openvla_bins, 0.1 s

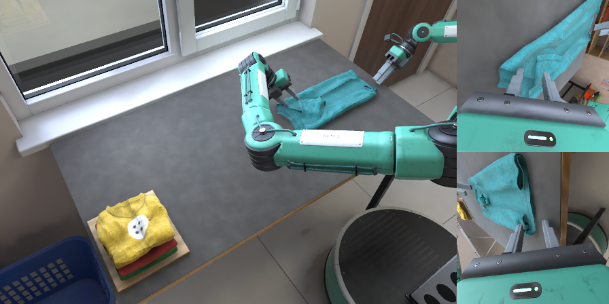R 570 -276 1396, -60 74 30, 57 14 81, 36. L 221 -184 1302, 69 43 58, 72 -47 -51, 36. Base. Camera 921, 2 -64 -77

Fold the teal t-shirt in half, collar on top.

129 125 123 137 129 123 83 126 125 125 128 126 137 84 128 128 128
